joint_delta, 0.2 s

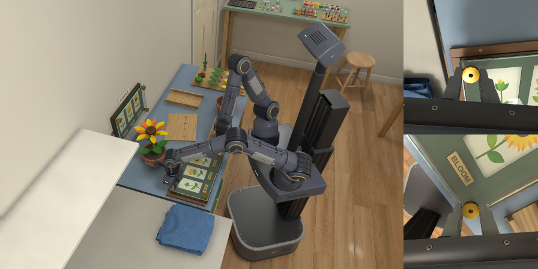R joints -23 35 -7 130 -37 26 19, 328 -119 52, 0 0 -100, 54 -84 0, 24. L joints -23 70 -19 54 -2 63 -24, 618 46 53, 0 1 -100, -65 -76 0, 24. Torso joints 497. Base. Camera 697 913 1335, -17 -67 -72, -98 22 2

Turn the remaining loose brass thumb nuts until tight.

R440506432499581482701476 L525496557495438504254476 B500500500
